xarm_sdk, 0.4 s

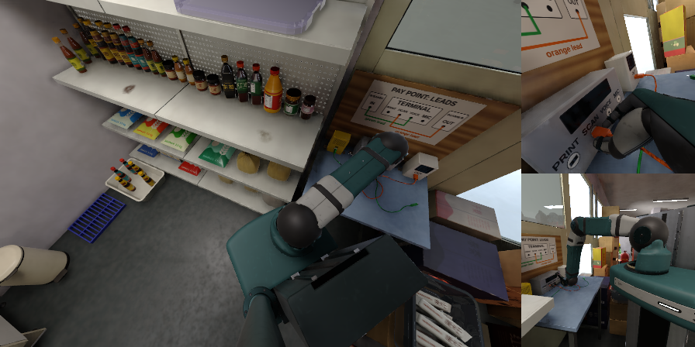R 218 -664 47, 68 -55 -48, -63 -78 0, 10, tips 16 29 124, 16 63 126, 7 45 64. Base. Camera 0 142 867, 46 -23 -86, -45 -89 0
arm.set_servo_cartesian([217.6, -664.0, 46.9, -179.5, -61.2, -39.6])
arm.set_gripper_position(87)
arm.move_thumb(15.8, 29.1, 124.0)
arm.move_index(15.6, 62.9, 125.6)
arm.move_middle(6.6, 45.0, 64.0)
base.move(0.0, 0.0, 0.0)

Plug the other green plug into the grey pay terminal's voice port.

arm.set_servo_cartesian([205.2, -647.7, 75.8, -179.4, -61.2, -40.2])
arm.set_gripper_position(168)
arm.move_thumb(15.3, 22.5, 124.1)
arm.move_index(15.1, 70.4, 125.6)
arm.move_middle(6.6, 43.4, 72.3)
base.move(-0.3, 0.0, 0.0)
